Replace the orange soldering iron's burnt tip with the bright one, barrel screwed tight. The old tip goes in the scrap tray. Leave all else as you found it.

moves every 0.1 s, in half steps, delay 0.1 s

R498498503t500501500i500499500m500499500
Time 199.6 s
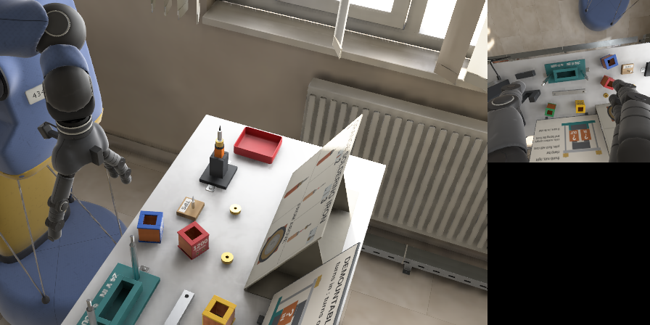C544 R438711440501600500553499585153t500408677i515590678m485590678e327621449

R498500508500514500500t500509500i500491500m500491500e497494505
R495502513500534500500t500512500i500488500m500488500e494488515
R487506522500554500500t500511499i500489499m500489499e487500502
R480510530500566500500t500508499i500490499m500490499e481516484
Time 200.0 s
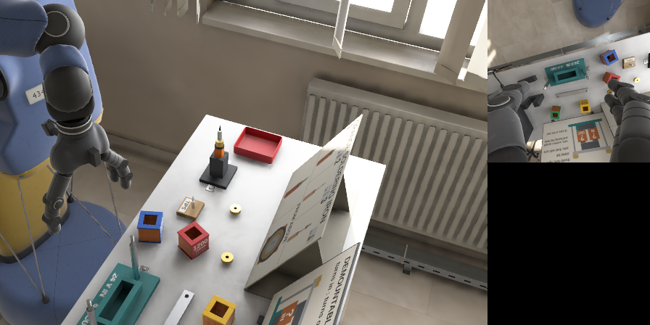C544 R437712443501600500571499570135t500420677i515578678m485578678e325619451

R476516537500574500500t500506500i500489500m500489500e478524473
R472522544500578500500t500506500i500488500m500488500e478528471
R471522550500578500500t500506500i500488500m500488500e478528473
R471522550500578500500t500507500i500488500m500488500e479526476
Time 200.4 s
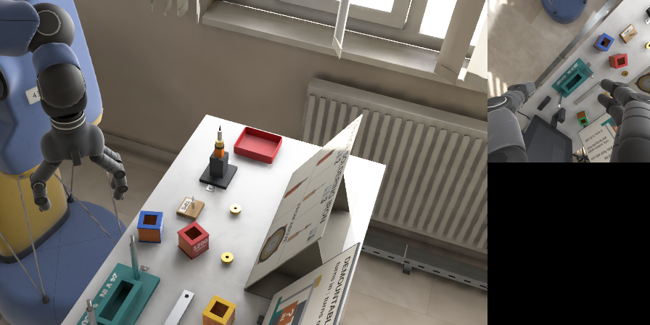C544 R431717451501600500598499520113t500428677i515563678m485563678e320624447

R473520547500578500500t500508500i500488500m500488500e479514488
R476516541500576500500t500509500i500488500m500488500e479498504
R480512535502572501500t500509500i500488500m500488500e485500503
R486508524502564501500t500509500i500488500m500488500
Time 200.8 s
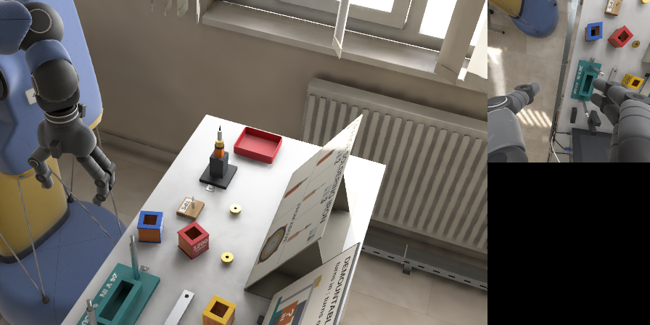C544 R426721461500600500591500459085t500440677i515547678m485547678e317624447

R492506514500550500500t500510500i500488500m500488500
R496500507500526500500t500510500i500488500m500488500
Rt500511500i500488500m500488500
Rt500512500i500488500m500488500
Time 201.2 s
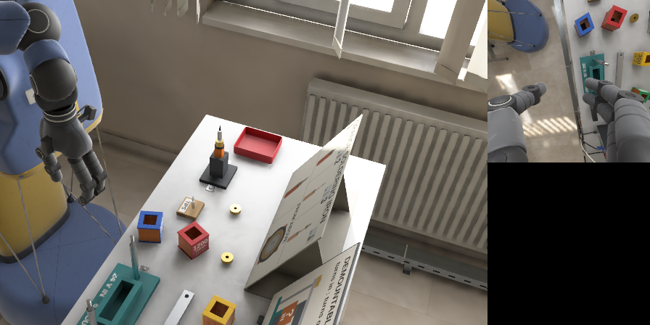C544 R425722461500600500583500444057t500453677i515532678m485532678e316625446

Rt500512500i500495500m500495500
Rt500512500i500495500m500495500
Rt500512500
R500496504t500501500i500499500m500499500
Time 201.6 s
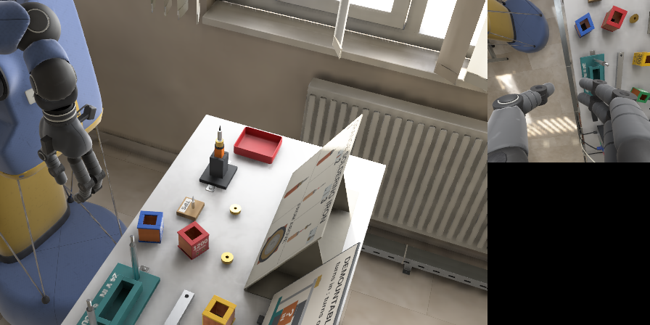C544 R425722461500600500583500444036t500468677i515526678m485526678e316625446

R499496506t500507498i500492498m500492498
Rt500506500i500499500m500499500
Rt500505500
Rt500500501i500501500m500501500
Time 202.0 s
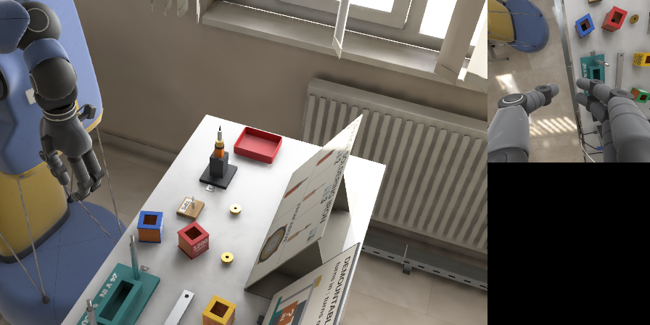C544 R425722462500600500583500444030t500472677i515524678m485524678e316625446

Rt500501500i500501500m500501500
B500500504
B500500514
B500500526
B500500538
